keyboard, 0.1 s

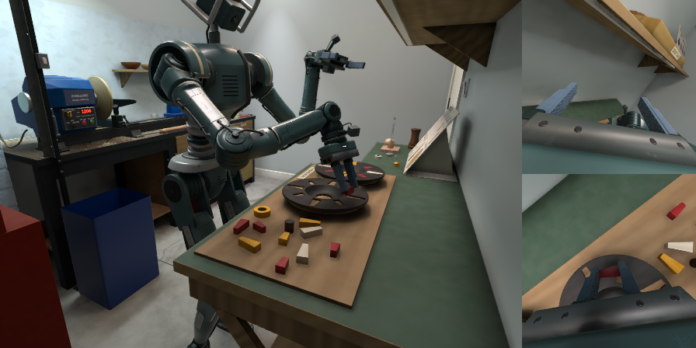R 246 280 771, 28 88 -38, -80 -1 -60, 34. L 295 -60 1067, 40 7 -91, -89 -22 -41, 110. Base. Camera 1228, 0 31 95, 100 -1 0

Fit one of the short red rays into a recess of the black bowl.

R> d7 w21 e4 x34
